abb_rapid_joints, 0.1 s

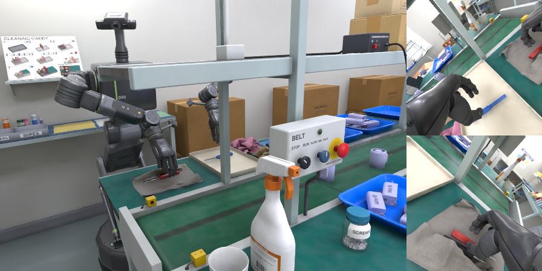R joints 94 15 -117 96 44 -61 98, 517 -2 27, 0 0 -100, 100 8 0, 25, tips 15 27 124, 24 67 125, 6 67 125, -10 40 67, -21 39 60. L joints 94 69 -106 123 46 -54 64, 462 267 98, 2 0 -100, -99 12 -2, 32, tips 15 -23 124, 24 -70 125, 6 -70 125, -10 -40 66, -21 -39 60. Torso joints 247. Base. Camera 1483 -398 461, -83 48 -27, 51 86 -5
T_ROB_R: MoveAbsJ [93.8,15.1,-116.7,95.8,43.9,-61.5,97.9], vmax, fine, tool0;
T_ROB_R: g_MoveTo 24.9;
T_ROB_R: Set_thumb [15.2,26.9,124.2];
T_ROB_R: Set_index [23.5,66.6,125.2];
T_ROB_R: Set_middle [6.1,66.9,124.9];
T_ROB_R: Set_ring [-9.7,40.0,66.5];
T_ROB_R: Set_little [-21.5,38.7,59.5];
T_ROB_L: MoveAbsJ [93.9,68.8,-105.8,122.7,45.7,-54.2,63.7], vmax, fine, tool0;
T_ROB_L: g_MoveTo 31.7;
T_ROB_L: Set_thumb [15.2,-23.5,124.0];
T_ROB_L: Set_index [23.7,-70.2,125.0];
T_ROB_L: Set_middle [6.2,-70.1,125.0];
T_ROB_L: Set_ring [-10.1,-40.4,66.1];
T_ROB_L: Set_little [-21.4,-39.3,59.8];
Set_torso [246.6];
Set_base [0.0,0.0,0.0];

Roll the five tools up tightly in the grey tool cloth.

T_ROB_R: MoveAbsJ [93.4,15.0,-116.8,95.1,43.7,-61.1,97.7], vmax, fine, tool0;
T_ROB_R: Set_thumb [15.4,26.5,124.2];
T_ROB_R: Set_index [23.6,66.7,125.2];
T_ROB_R: Set_middle [6.1,67.2,124.9];
T_ROB_R: Set_ring [-9.8,40.9,66.0];
T_ROB_R: Set_little [-21.3,38.6,59.5];
T_ROB_L: MoveAbsJ [93.2,69.9,-105.8,122.0,45.2,-53.6,63.8], vmax, fine, tool0;
T_ROB_L: g_MoveTo 31.4;
T_ROB_L: Set_thumb [15.4,-23.4,123.9];
T_ROB_L: Set_index [23.7,-70.3,124.9];
T_ROB_L: Set_middle [6.1,-70.5,125.0];
T_ROB_L: Set_ring [-10.1,-40.4,65.3];
T_ROB_L: Set_little [-21.1,-39.3,59.9];
Set_base [0.0,-0.1,0.0];
